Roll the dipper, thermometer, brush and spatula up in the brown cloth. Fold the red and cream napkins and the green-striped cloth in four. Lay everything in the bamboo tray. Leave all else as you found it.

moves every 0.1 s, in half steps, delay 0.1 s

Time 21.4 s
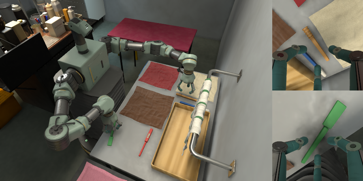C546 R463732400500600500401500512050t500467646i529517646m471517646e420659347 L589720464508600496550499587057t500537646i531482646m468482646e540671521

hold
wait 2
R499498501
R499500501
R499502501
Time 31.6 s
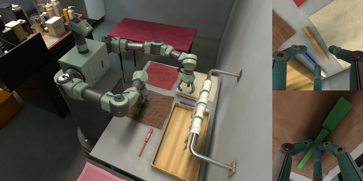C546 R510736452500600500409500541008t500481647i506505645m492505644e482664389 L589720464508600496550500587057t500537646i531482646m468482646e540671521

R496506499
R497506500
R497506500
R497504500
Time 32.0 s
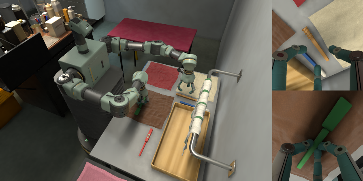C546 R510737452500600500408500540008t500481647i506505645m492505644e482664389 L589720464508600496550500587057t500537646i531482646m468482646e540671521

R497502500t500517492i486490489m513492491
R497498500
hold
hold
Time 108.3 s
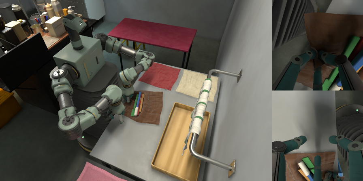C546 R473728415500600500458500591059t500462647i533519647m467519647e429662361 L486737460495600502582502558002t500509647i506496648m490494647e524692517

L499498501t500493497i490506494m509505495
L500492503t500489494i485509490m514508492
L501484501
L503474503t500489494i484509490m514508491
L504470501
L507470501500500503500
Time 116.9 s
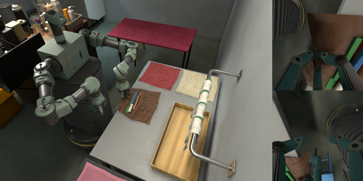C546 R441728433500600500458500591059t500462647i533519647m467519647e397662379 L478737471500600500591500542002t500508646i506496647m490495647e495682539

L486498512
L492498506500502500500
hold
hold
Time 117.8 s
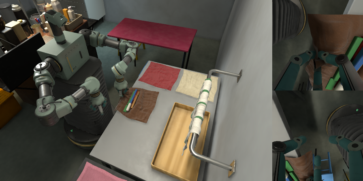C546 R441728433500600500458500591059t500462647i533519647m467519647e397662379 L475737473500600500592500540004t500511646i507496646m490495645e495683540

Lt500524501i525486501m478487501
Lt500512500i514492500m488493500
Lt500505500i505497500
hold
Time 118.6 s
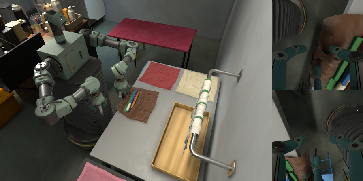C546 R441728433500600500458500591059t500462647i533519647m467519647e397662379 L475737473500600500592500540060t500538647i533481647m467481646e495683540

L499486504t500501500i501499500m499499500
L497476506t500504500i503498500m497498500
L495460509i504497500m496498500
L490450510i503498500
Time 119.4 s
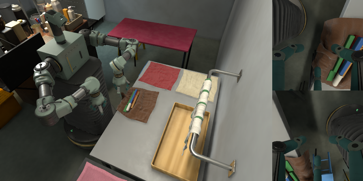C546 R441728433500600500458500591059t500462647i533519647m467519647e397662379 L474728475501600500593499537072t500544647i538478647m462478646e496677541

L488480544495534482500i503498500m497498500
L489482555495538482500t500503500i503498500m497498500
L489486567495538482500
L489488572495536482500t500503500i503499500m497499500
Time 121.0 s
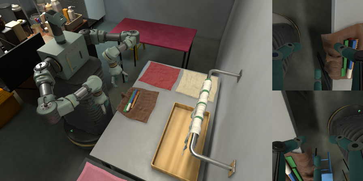C546 R446725433501600499454501589060t500462647i533519647m467519647e399661380 L471724493519598491598481501084t500550647i543475647m457475646e499669556

R579464501494482492500
R582470504494480492500t500499500i501501500m499501500
R582480506496480490500
R584488511494478492500t500499500i502501500m499501500
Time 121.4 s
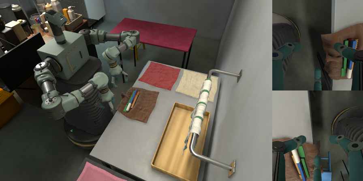C546 R459720433506600497445506584061t500461647i533519647m466519647e406656384 L471724493519598491598481501084t500550647i543475647m457475646e499669556

R585494515493478490500
R587498519490476490500t500498500i502501500m499501500
R587500525490476490500m499501500
R588500529491476492500m498501500
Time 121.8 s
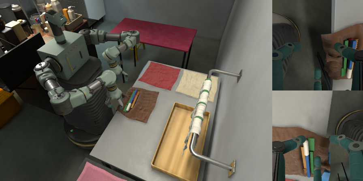C546 R473719435511599494436512576064t500460647i535520647m466520647e414655390 L471724493519598491598481501084t500550647i543475647m457475646e499669556

R587500533493478490500
R587502536493478490500t500499500i501501500
R587504536493476490500
R586506537490476490500t500499500i501501500m499501500
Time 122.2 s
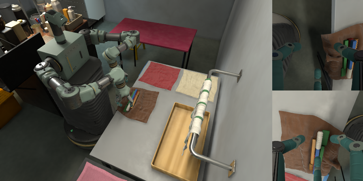C546 R488720440516598491428518567066t500459647i536521647m464521647e424655398 L471724493519598491598481501084t500550647i543475647m457475646e499669556

R584506536490476490500t500499500
R582508533490476490500t500498500i501501500m499501500
R579510530491476492500
R576514528491478492500t500499500
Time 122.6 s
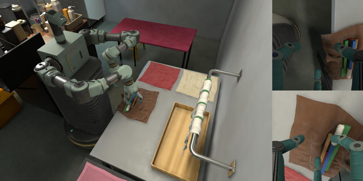C546 R502721445522597489420524555069t500457647i536521647m464521647e433655407 L471724493519598491598481501084t500550647i543475647m457475646e499669556

R574526526490480490500i501500500m499500500
R571540524490480490500
R557552518490484490500
R540552510493486490500
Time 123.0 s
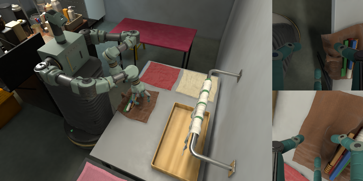C546 R514726449527595487416530544070t500457647i537521647m463521647e440659416 L471724493519598491598481501084t500550647i543475647m457475646e499669556

R520544505496492493500
R507534501
R500522500
hold
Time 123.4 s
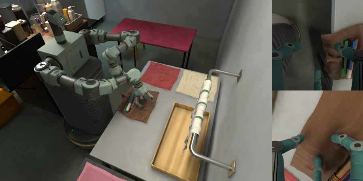C546 R518734450531594486415534539070t500457647i537521647m463521647e442664420 L471724493519598491598481501084t500550647i543475647m457475646e499669556

hold
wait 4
R496496499
hold
hold
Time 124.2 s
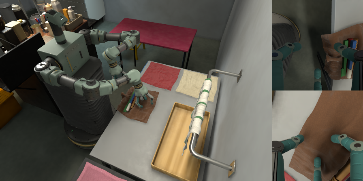C546 R518735450531594486415534539070t500457647i537521647m463521647e442665420 L471724493519598491598481501084t500550647i543475647m457475646e499669556

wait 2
R497498500
R497500500
R497502500
R497504500
R497504500
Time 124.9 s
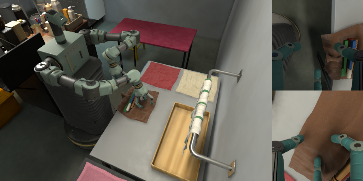C546 R518735450531594486415534539070t500457647i537521647m463521647e442666419 L471724493519598491598481501084t500550647i543475647m457475646e499669556

R497504500
R499504499
R501504499
R506504497
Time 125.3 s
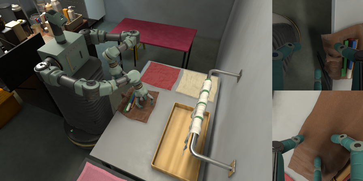C546 R518735450531594486415534539070t500457647i537521646m463521647e442666419 L471724493519598491598481501084t500550647i543475647m457475646e499669556

R511502494500502500500m500501500
R514502491
R514502491
R514502491500502500500
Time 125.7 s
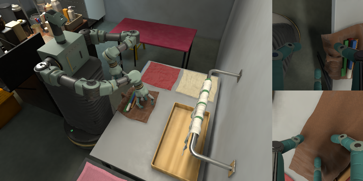C546 R520735449531594486415534540070t500457647i537521646m463521646e443666420 L471724493519598491598481501084t500550647i543475647m457475646e499669556

R515502493i501501501m499501501
R517502491499504499500
R517502491
R517502491
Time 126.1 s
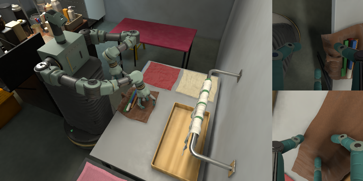C546 R522735448530594485415534541070t500457647i537522647m463522646e444667422 L471724493519598491598481501084t500550647i543475647m457475646e499669556

R515504490m498500500
R515502490500502500500
R515502490
R514502494
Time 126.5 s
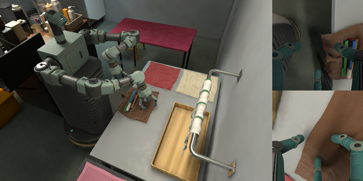C546 R525735447530594485416534541071t500457647i538522647m462522646e445667424 L471724493519598491598481501084t500550647i543475647m457475646e499669556

R511502494500502497500m499500501
R507502496500502497500
Rm500499501
hold
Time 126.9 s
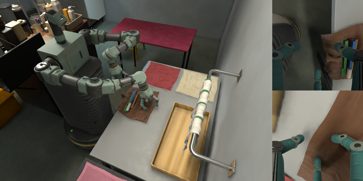C546 R527735446530594484416534542071t500457647i538522647m462522647e446668426 L471724493519598491598481501084t500550647i543475647m457475646e499669556

Ri500500499
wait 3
R499504499i500500501m500501500
R499506499
hold
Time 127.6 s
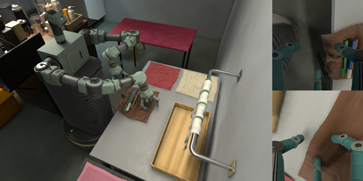C546 R527735446531594485416534543070t500457647i538522646m462520647e446668426 L471724493519598491598481501084t500550647i543475647m457475646e499669556

hold
R500506494m500502500
R501508493
R503508489
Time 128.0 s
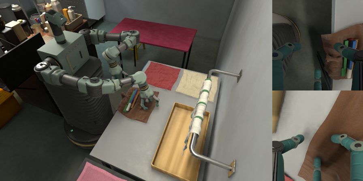C546 R527735446530594484416534543070t500457647i537522646m462521647e446668426 L471724493519598491598481501084t500550647i543475647m457475646e499669556

R504506487
R504506487
R505508486
R504508484m501501501
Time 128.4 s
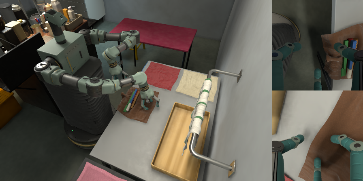C546 R528735445530594485416534543070t500457647i536521646m462522646e446668427 L471724493519598491598481501084t500550647i543475647m457475646e499669556

R504508484i502500501
R502506486m502501501
R502508486i503501501
R501508487
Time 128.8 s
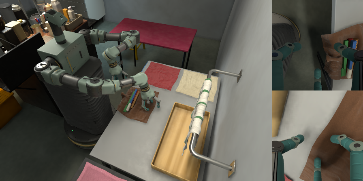C546 R529735443531594485416534543070t500457647i536521647m461522647e446669427 L471724493519598491598481501084t500550647i543475647m457475646e499669556

R501508490m502500500
Ri504501500
Rm502500500
hold
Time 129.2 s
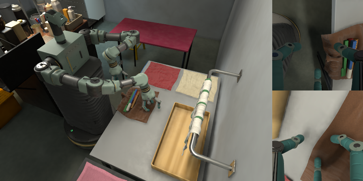C546 R530735442531594485416534543070t500457647i536521647m462522646e446669427 L471724493519598491598481501084t500550647i543475647m457475646e499669556

Ri504502501
hold
R497506494m501500501
R494496494 L497498497500502497500
R491486495500502500500i504503501 L496498493500504497500
R487468493501502501500 L493498487500508494500
R481452493504504501500 L490498485500512492500
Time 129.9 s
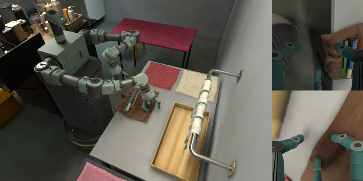C546 R530735441530594485416534543071t500457647i539522647m463521647e446669426 L471724493519598491598481501084t500550647i543475647m457475646e499669556

R474442489506504503500i498499500m499500500 L488500481500516489500
R467444485507506504500 L488502478500518486500
R461456480506508506500 L487506473501520484500
R455466474507510507500 L488508472500520483500
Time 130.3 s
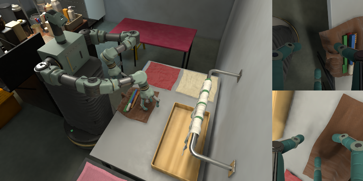C546 R526728440529595486417532546071t500457647i539523647m463522647e444663422 L470724490524597489597476493084t500550647i543475647m457475646e498667551

R451476467507512507500 L488510472500522483500
R444480460507512507500 L489510473500522483500
R439482453506514506500 L488512475501522484500
R435484449506512506500 L489514476501522484500
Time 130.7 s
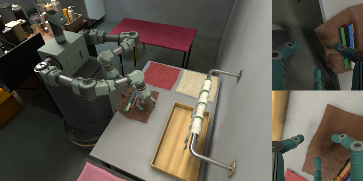C546 R519724435525596488419527552071t500457647i538522647m463522647e439660415 L469726485531594486593467482084t500550647i543475647m457475646e497665545

R432484444506514506500 L489516476500520486500
R429486441507512507500 L491518475498520484500e491488466
R426488441506514508500 L491518475498520484500e491486466
R425490440506512508500 L491518475500522483500e488476461
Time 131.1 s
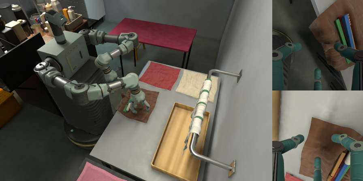C546 R509721426521597490422523558071t500457647i538522647m463522647e432657405 L467728481537591482587459472084t500550647i543475647m457475646e496665539

R425490440504512507500 L492518476501522484500e486476462
R425490440506512506500 L492520476500520483500t500501500i501499500m499499500e488482464
R425492443506514506500 L492524476497516483500e482482455
R425496445507514507500 L492528476492510482500e475484445
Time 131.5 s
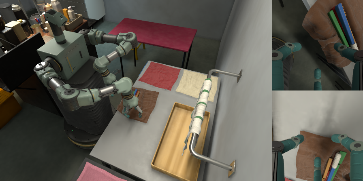C546 R497720416517598492425518564071t500457647i538522647m463522647e422656395 L467732477543588478579452462084t500550647i543475647m457475646e493660532

R428496451507516510500 L491532475490504479500e463466423
R430502455507516513500 L492538476488502478500t500501500i501499500m499499500e438444400
R431508459509520514500 L494540478487500476500e416420379
R432514461507522515500 L499538480488500478500e393416371
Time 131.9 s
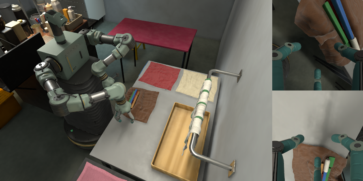C546 R486720408512599494431512571071t500457647i538522647m463522647e412656388 L466737472551581472571442461086t500551647i544474647m456474646e488655520

R438518466507520515500 L507532484490500482500e401434392
R446518473507518513500 L514524485493498487500e423458424
R457516481506514511500 L517516491496498493500e452480457
R467512488504512507500 L517510494496498496500e473488477
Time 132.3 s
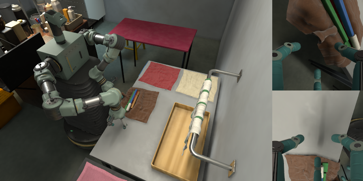C546 R475723402504600498438504578071t500457647i538522647m463522647e406657384 L466743469559573467564432464087t500551647i545474647m455474646e472644502

R480506492 L511504497
L506502500499500499500
L500498500
hold
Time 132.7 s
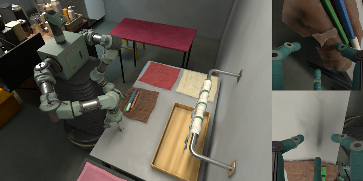C546 R471725400501600500442500582071t500457647i538522647m463522647e403658382 L469744468561572466563430466087t500552647i545474647m455474646e468643499

hold
hold
R499496504
R500496506
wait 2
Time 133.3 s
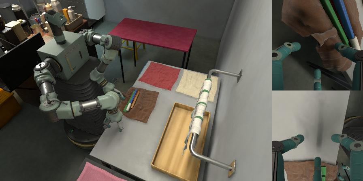C546 R471725400501600500442500582071t500457647i538522647m463522647e403658382 L469744467561572467563430466087t500552647i545474647m455474646e468643498

hold
R500496503
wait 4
Re506506503 Le503500506
Re506510503 Le503500508
Re504514504 L499496501e502502513
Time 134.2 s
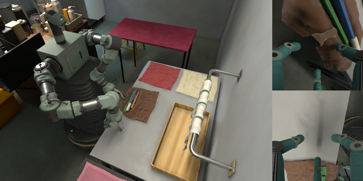C546 R471725400501600500442500582071t500457647i538522647m463522647e403658382 L469744468561572467563430466087t500552647i545474647m455474646e468643498

Re504514504 Le502502516
Re504516504 Le502502518
Re503518506 Le502502521
R499494504e504522507 Le501504523
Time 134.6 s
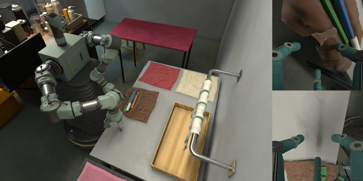C546 R471725400501600500442500582071t500457647i538522647m463522647e403660383 L469744467561572466563430466087t500552647i545474647m455474646e468643500

Re504522507 L500496503e501504525
Re504524507 Le501504528
R499494501e503524508 Le499506530
Re504526510 Le499508533
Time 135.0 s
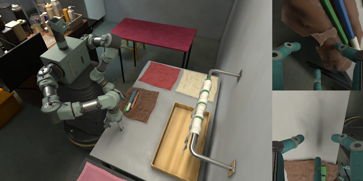C546 R471725400501600500442500582071t500457647i538522647m463522647e403663383 L469744467561572467563430466087t500552647i545474647m455474646e467643504

Re504526510 Le498508534
Re506526511 Le497510535
Re505526513 Le495510537
Re505526513 Le495512540
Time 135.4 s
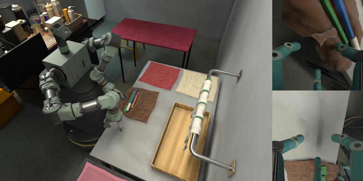C546 R471725400501600500442500582071t500457647i538522647m463522647e402667384 L469744467561572466563430466087t500552647i545474647m455474646e467644509

Re506528514 Le495514540
Re506526514 Le494514541
R499498501e506526514 Le494516538
Re506524514 Le494516536
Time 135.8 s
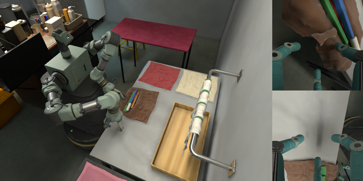C546 R471725400501600500442500582071t500457647i538522647m463522647e402671386 L469744468561572467563430466087t500552647i545474647m455474646e465646515

Re506522514 L499498501e495516531
Re507518513 L499498501e496516527
R499498504e507516513 Le496514521
Re507512510
